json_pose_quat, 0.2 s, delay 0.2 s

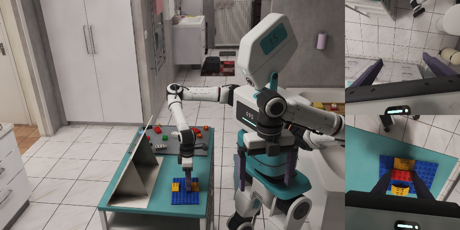R 404 -111 32, 0 0 -100, 47 88 0, 62. L 420 421 399, 0 0 -100, -94 34 0, 128. Base. Camera 972 1015 1016, -37 -82 -44, -90 43 -6
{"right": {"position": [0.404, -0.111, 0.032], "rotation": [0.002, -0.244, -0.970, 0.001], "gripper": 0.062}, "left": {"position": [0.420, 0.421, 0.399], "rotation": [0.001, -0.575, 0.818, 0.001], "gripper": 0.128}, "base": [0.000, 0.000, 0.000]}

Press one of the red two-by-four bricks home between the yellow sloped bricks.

{"right": {"position": [0.404, -0.111, 0.023], "gripper": 0.052}}
